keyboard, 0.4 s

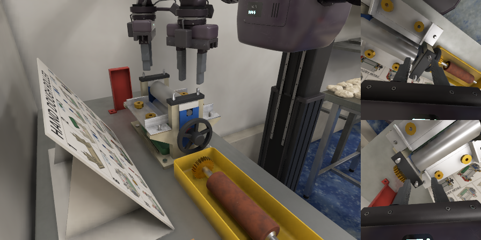R -97 167 666, 0 100 0, 0 0 -100, 41. L 25 170 546, 0 100 0, 82 0 -57, 41. Base. Camera 391, 0 47 88, 100 1 0

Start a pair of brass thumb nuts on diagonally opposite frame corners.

R> a16 f10 s35 e40 L> d16 f12 w33 q39
